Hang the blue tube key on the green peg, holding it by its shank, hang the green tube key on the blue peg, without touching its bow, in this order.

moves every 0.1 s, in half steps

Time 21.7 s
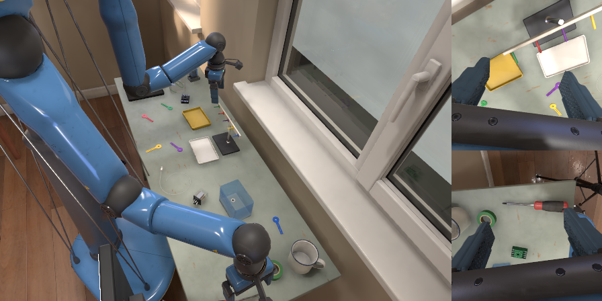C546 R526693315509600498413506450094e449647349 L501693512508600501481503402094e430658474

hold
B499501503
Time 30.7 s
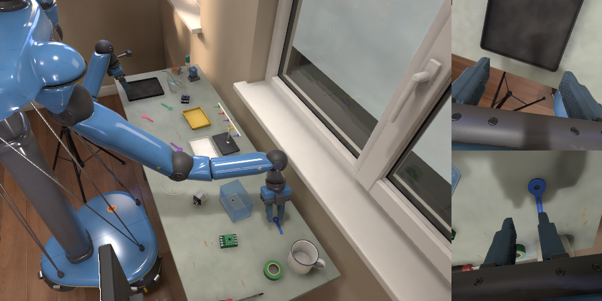C546 R559739394510592462597500526031e472689409 L382728575513594532550521416094e351718495

R531526498500498500500
R528536493
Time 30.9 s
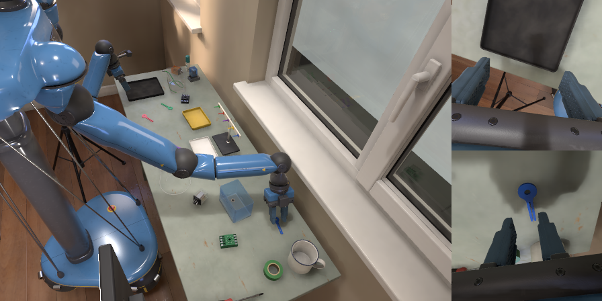C546 R562743393510592462596501527031e476685409 L382728575513594532550521416094e351718495

R518534489
R508528488
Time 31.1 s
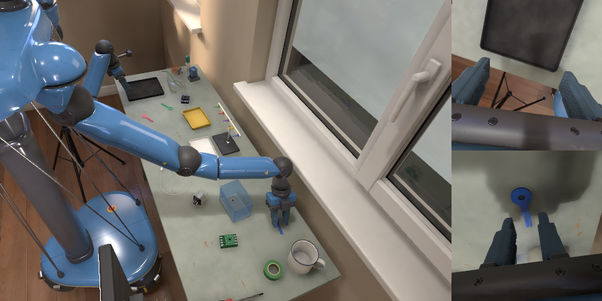C546 R564746392510592462596501527031e478682409 L382728575513594532550521416094e351718495

R502520491
R501514493
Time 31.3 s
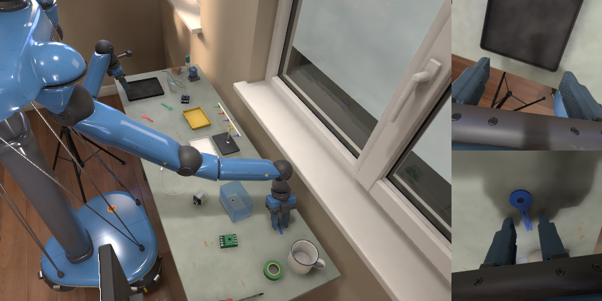C546 R564748391510592462596500527031e479681408 L382728575513594532550521416094e351718495

R500508497
hold
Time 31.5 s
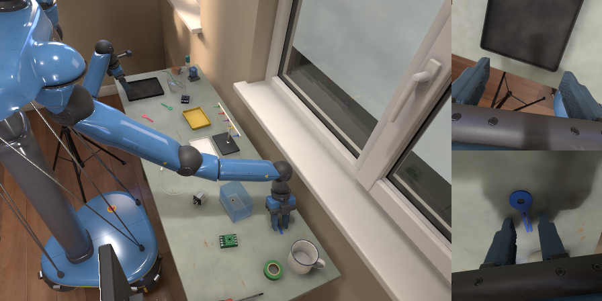C546 R564749391511592462596500527031e479681408 L382728575513594532550521416094e351718495

R500502500500498500500
hold
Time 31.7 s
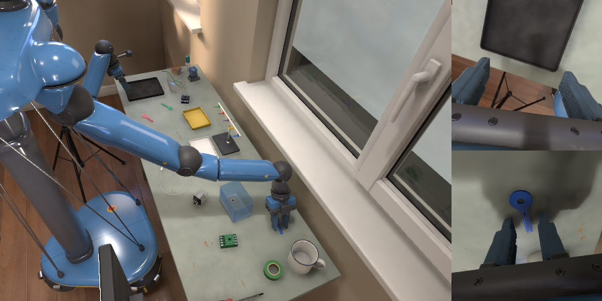C546 R564749391511592462596500528031e479681408 L382728575513594532550521416094e351718495

hold
R500502500500500500468
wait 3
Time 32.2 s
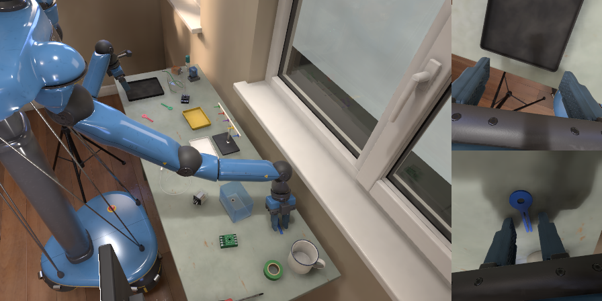C546 R564749391511592462596500528032e479681408 L382728575513594532550521416094e351718495

hold
hold
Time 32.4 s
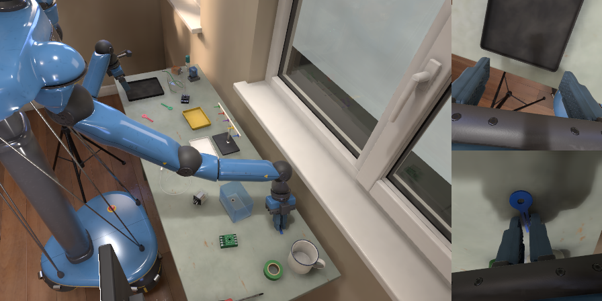C546 R564749391511592462596500528008e479681408 L382728575513594532550521416094e351718495

hold
hold
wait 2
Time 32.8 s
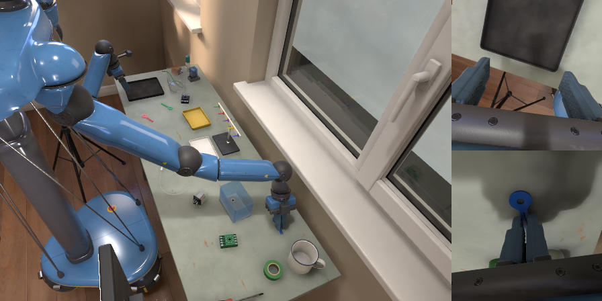C546 R564749391511592462596500528008e479681408 L382728575513594532550521416094e351718495

R494484497
R486464495500498500500
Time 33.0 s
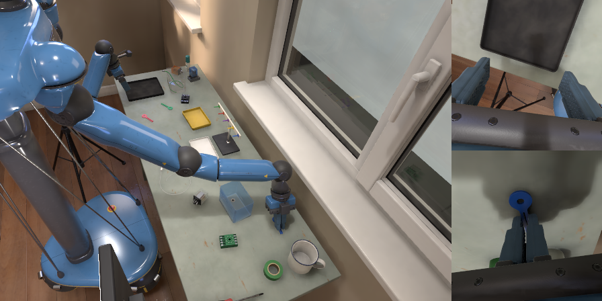C546 R564747391511592462596500528008e478683408 L382728575513594532550521416094e351718495

R477444496500484503500
R468428503500466506500
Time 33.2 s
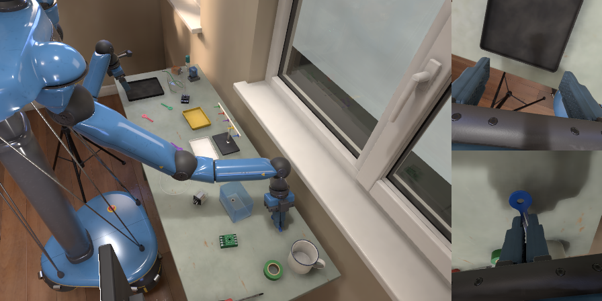C546 R561742390512592463594500533008e474688407 L382728575512594532550521416094e351718495

R456422522499448510500
R447426544498434511500
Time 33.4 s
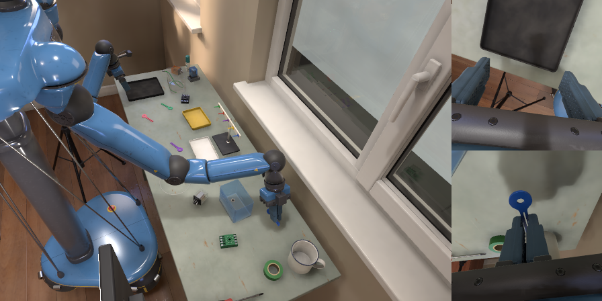C546 R556733392517593466586503551008e468693407 L382728575513594532550521416094e351718495

R443440567495420512500
R441452584493410510500
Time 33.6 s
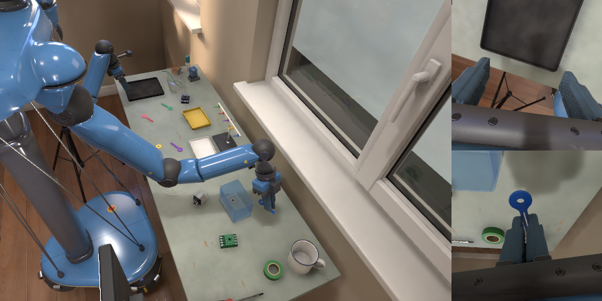C546 R550726400523593471567507574008e462699409 L382728575513594532550521416094e351718495

R442462588489406509500
R444468589486404506500
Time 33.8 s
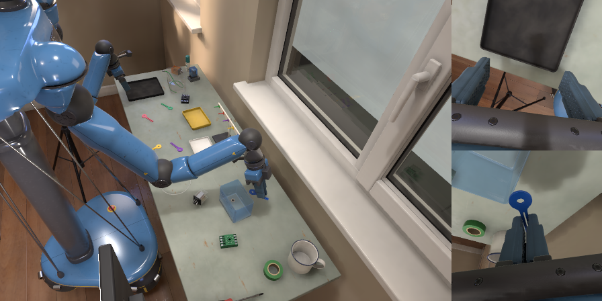C546 R544721409530593476536512592008e456703411 L382728575513594532550521416094e351718495

R448470588483404504500
R451470585479404500500
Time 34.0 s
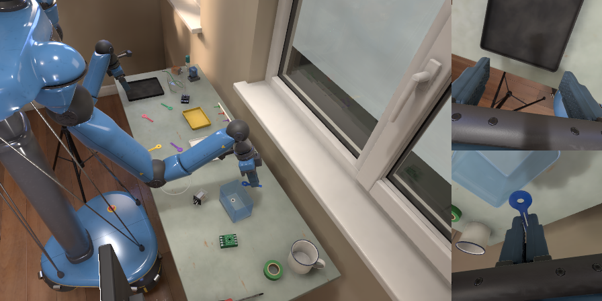C546 R538718419536592483501518598008e450706413 L382728575513594532550521416094e351718495

R453470582477404496500
R455470580474406493500
